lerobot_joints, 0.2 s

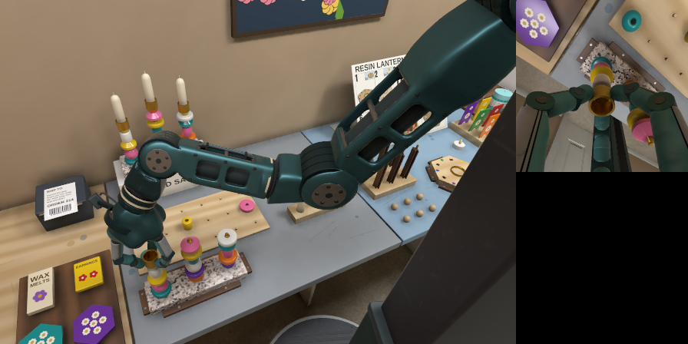R joints -84 23 81 24 -72 143, 93 485 159, 0 -1 -100, 50 -86 1, 24, tips 0 -20 153, 17 10 152, -19 11 152. Torso joints 827. Base. Camera -283 315 730, 73 -7 -68, -7 -100 3
{"j1.pos": -83.6, "j2.pos": 23.2, "j3.pos": 80.7, "j4.pos": 23.6, "j5.pos": -72.2, "j6.pos": 142.6, "grip.pos": 16, "thumb_x.pos": 0.0, "thumb_y.pos": -20.1, "thumb_z.pos": 152.5, "index_x.pos": 17.0, "index_y.pos": 9.8, "index_z.pos": 152.1, "middle_x.pos": -18.6, "middle_y.pos": 10.7, "middle_z.pos": 152.5, "t1.pos": 827.4, "forward.pos": 0.0, "left.pos": 0.0, "turn_left.pos": 0.0}

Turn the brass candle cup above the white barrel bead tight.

{"j1.pos": -87.1, "j2.pos": 21.1, "j3.pos": 84.0, "j4.pos": 7.6, "j5.pos": -66.4, "j6.pos": 168.5, "grip.pos": 6, "thumb_x.pos": 0.0, "thumb_y.pos": -6.8, "thumb_z.pos": 146.8, "index_x.pos": 3.2, "index_y.pos": 1.9, "index_z.pos": 144.6, "middle_x.pos": -2.2, "middle_y.pos": 0.8, "middle_z.pos": 144.4, "t1.pos": 827.5, "forward.pos": 0.0, "left.pos": 0.0, "turn_left.pos": 0.0}
